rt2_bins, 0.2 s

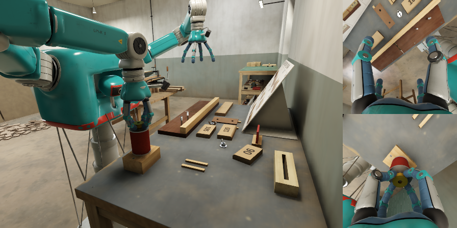R 364 -215 132, -1 0 -100, -11 -99 0, 25, tips 0 -18 122, 19 0 123, 0 20 122, -19 0 122. L 421 241 291, -1 1 -100, 0 -100 -1, 126, tips 0 73 123, 73 0 123, 0 -73 123, -73 0 123. Base. Camera 660 -649 319, -38 87 -30, 92 38 -5

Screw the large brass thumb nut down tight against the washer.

0 128 128 128 128 128 138 233 128 120 132 139 128 134 128 139 133 117 128 133 128 128 128 128 128 128 0 128 128 128 128 128 128 128 128 128 128 128 128 128 128 128
